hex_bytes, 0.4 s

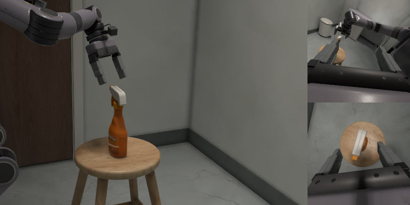R -119 390 1414, 38 88 -28, -59 1 -80, 88. L -444 188 1681, 62 7 -78, -73 -31 -61, 94. Camera 1097, 1 32 95, 100 -4 0

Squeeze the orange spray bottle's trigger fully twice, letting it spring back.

7D083E76F9CE8334CC0F9800800800800800800000
